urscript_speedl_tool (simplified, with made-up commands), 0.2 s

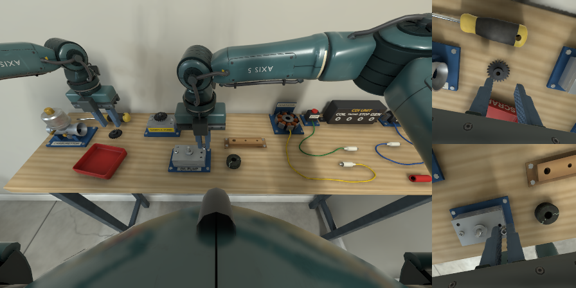R -33 354 300, 0 100 0, 100 0 0, 10. L -341 374 405, 1 100 -1, 100 -1 -1, 34. Base. Head 0 50. Camera 1334, 0 77 64, 100 0 0

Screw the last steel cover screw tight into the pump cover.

right: speedl(in_tool([-0.013, -0.035, 0.010, 0.00, 0.00, 0.00]), a=5)
right: rq_move(255)
left: speedl(in_tool([0.000, 0.000, 0.000, 0.00, 0.00, 0.00]), a=5)
left: rq_move(176)
set_base([0.000, 0.000, 0.00])
set_head([0.00, 0.00])
